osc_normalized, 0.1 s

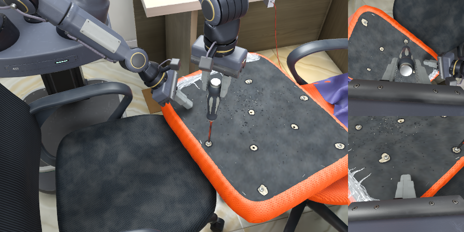R 390 410 653, 25 64 -73, 93 -37 0, 0. L 537 430 863, 0 0 -100, -68 -74 0, 35. Camera 1095 192 1470, -63 16 -76, 24 97 0

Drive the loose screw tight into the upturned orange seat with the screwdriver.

[0.000, 0.000, 0.000, 0.000, 0.000, 0.000, 1.00, 0.004, 0.001, -0.006, 0.004, -0.001, -0.312, 0.53]
